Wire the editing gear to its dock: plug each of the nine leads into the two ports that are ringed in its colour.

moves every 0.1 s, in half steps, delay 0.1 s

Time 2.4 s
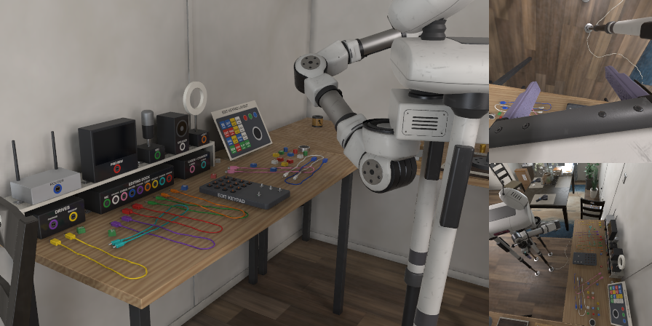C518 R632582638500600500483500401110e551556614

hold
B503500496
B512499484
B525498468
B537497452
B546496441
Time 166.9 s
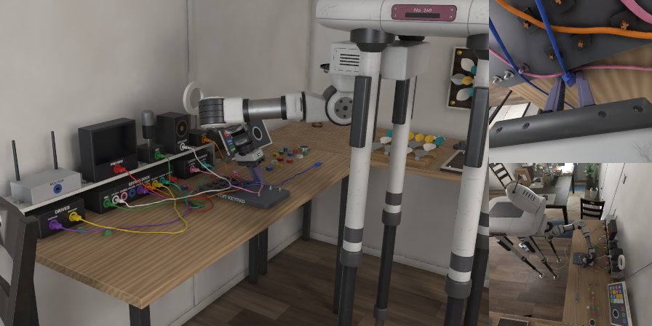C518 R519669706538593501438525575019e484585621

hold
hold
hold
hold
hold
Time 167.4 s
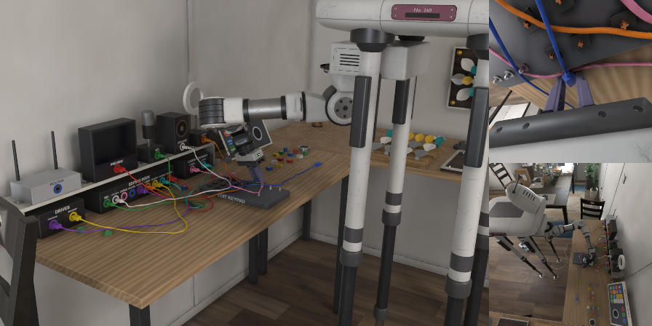C518 R519669706538593501438525575019e484585621

R505498504507500500500
R509494511516500502500
R517492518526502502500
R524488522533502502500e499506467
R528486524538504503500
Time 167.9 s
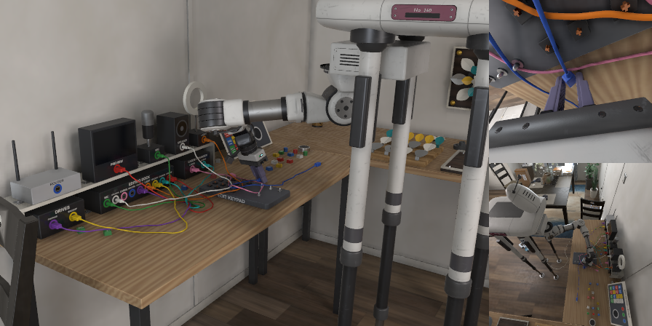C518 R523667709536591518439509579019e483586616

R528488524540504502500
R528496527540500502500
R527504530538494503500
R527506530537492504500
R528506527534494504500e509534477
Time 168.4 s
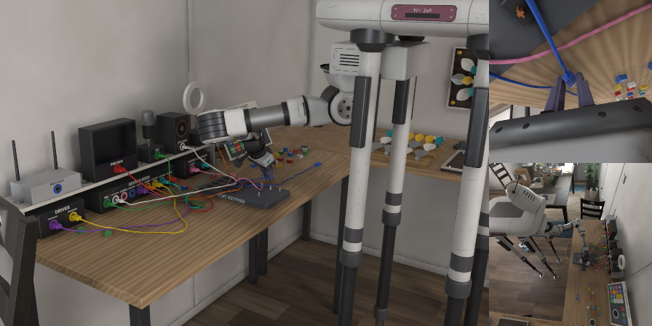C518 R529667716533583546438482576019e485594606

R522506522526496502500
R514504514517498503510
R507502507508498502507
hold
hold
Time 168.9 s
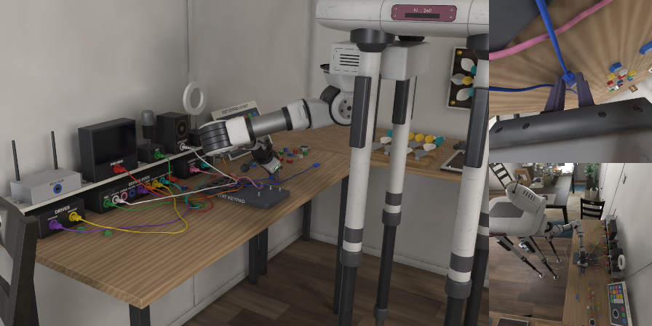C518 R532667719530576557437471572029e486599603

hold
hold
hold
R497502499491500494500
R495504496481500486500
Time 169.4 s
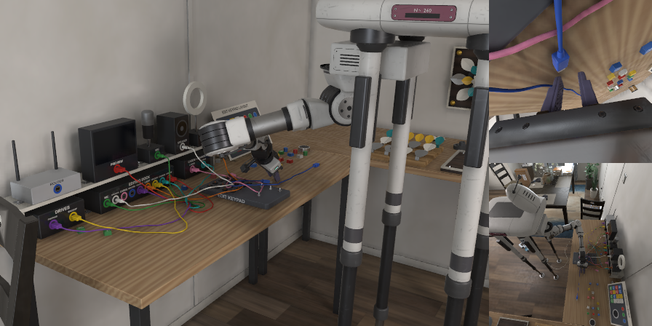C518 R532668719531577556436473572026e486599604

R495502496476502485500
R497502495476502485503
R497504495477502484500
R497506495478500486500
R498504497487500492500
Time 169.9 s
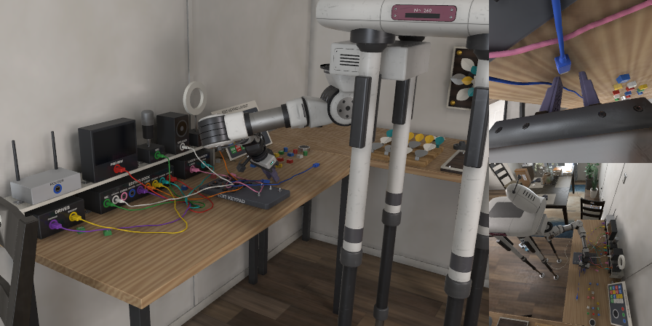C518 R531669718543582538435499576029e485596611

hold
hold
hold
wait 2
R496500493494504502500
R489498488489510505500
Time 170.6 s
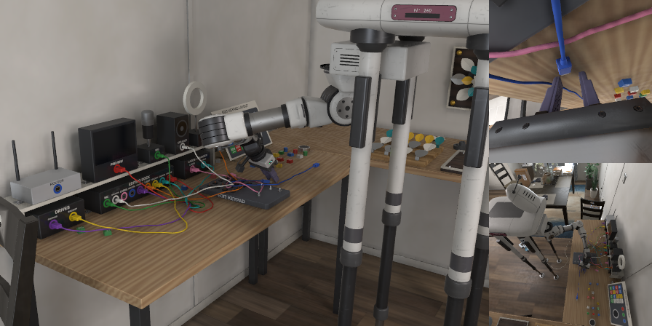C518 R531669717544583536436501576029e485596612

R483496482483516507500
R477496477477520508500e494462538
R472498476475520509500e496460544
R470500477475516509500
R475502481478512507500
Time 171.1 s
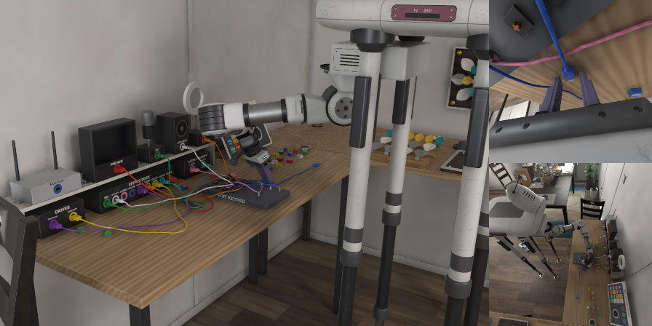C518 R525668712541590513447512584029e484588620

R481500486484508506500
R490500492
R496500498498502501500
hold
R500500500500500500471
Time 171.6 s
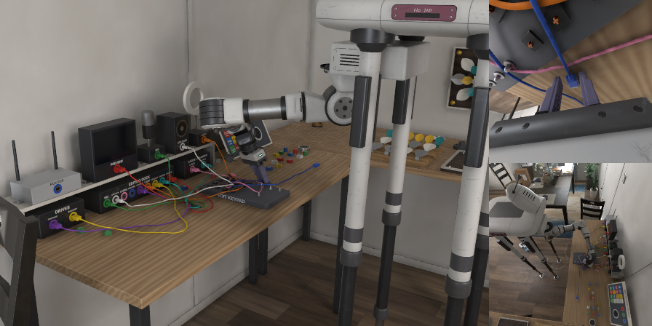C518 R523668710539592505450517585029e484586623

hold
R500500500
hold
hold
hold
hold
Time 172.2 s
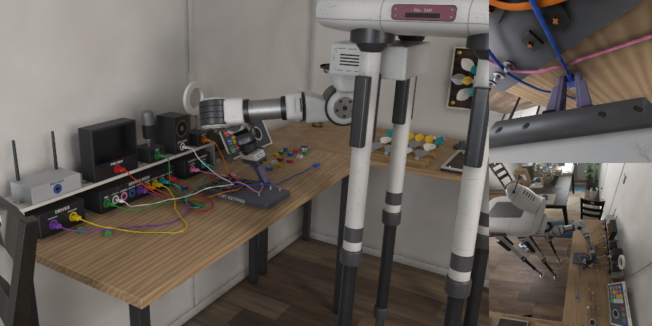C518 R523668710539592505450517585015e484586623

hold
R500480500
R497456499502498499500
R489432491508484497500e494466456
R479420483514470496500e494462420
R466420475522458493500e500466385
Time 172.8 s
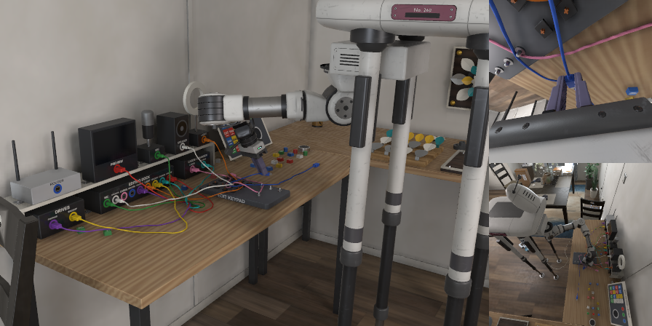C518 R520654707539590517439512578015e483580614

R457428468526450492500
R447434453526444495500
R437436441523444499500
R425444423519444499500e553468352
R416452410512446499500
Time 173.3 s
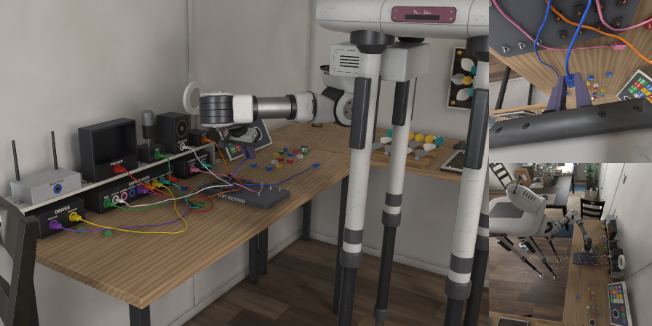C518 R503637692524583551409501541015e490573577

R412462400506450501500
R411474399501452502500e573474393
R407486396500452500500e575472407
R404498396500450500500e572480423
R401514398500450500500e563490439
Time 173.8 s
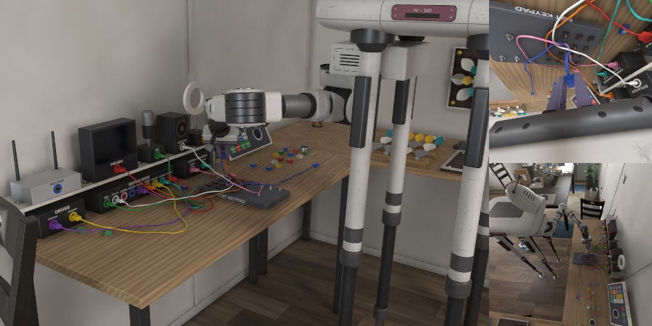C518 R480633665499582558400500498015e509567550

R400528401499450498500e551496454
R400542408499448498500e537500468
R400550415498446501500e524502479
R404552432498444501500e503502498
R409552450498440501500
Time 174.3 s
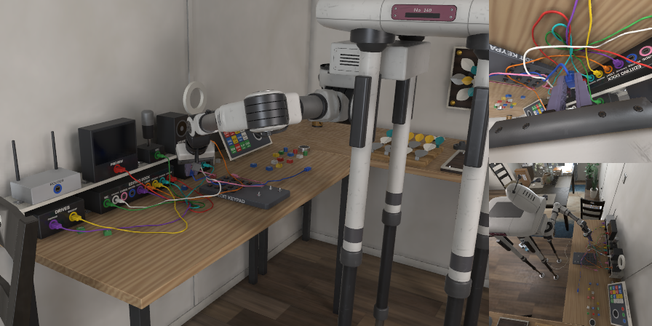C518 R454644644473582551413501452015e518567542

R420548477498440501500
R430544499500440500500
R430540518500448500500
R428538529498458501500
R434534534498474501500e450546555
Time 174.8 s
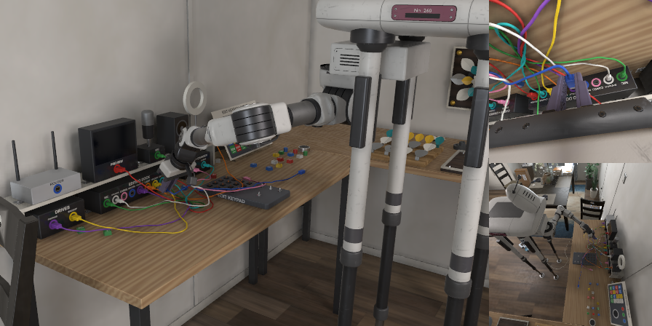C518 R437655645454582535440500420015e508579551

R441528534500488500500e456530553
R446524534500496500500e461516550
R450522533
R458518531
R465512523
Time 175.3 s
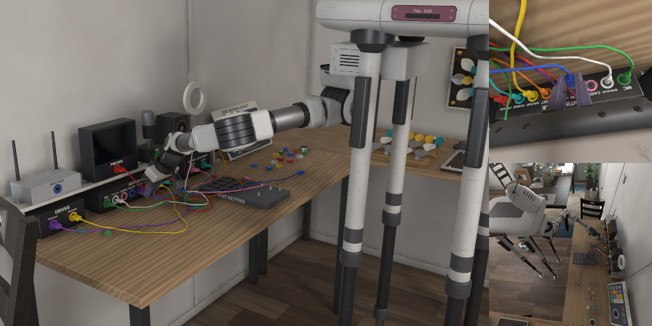C518 R423661653452582532445500417015e498584563

R480508513
hold
hold
hold
hold
R492504506
